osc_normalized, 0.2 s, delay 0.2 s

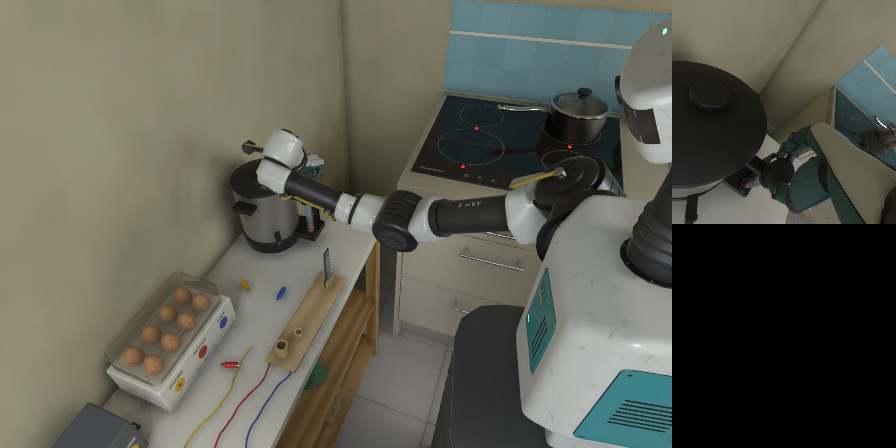R 546 -525 216, 0 1 -100, -11 -99 -1, 28, tips 15 26 124, 24 69 125, 6 70 125, -11 43 56, -22 42 51. Base. Camera 218 337 945, 20 -70 -69, -97 -22 -6

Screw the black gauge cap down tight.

[-0.004, 0.006, -0.002, -0.003, 0.002, 0.304, 0.23, 0.001, -0.023, 0.002, -0.005, 0.029, -0.001, 0.000, 0.026, 0.002, 0.000, 0.000, 0.000, 0.000, 0.000, 0.000, 0.000, 0.000, 0.000]
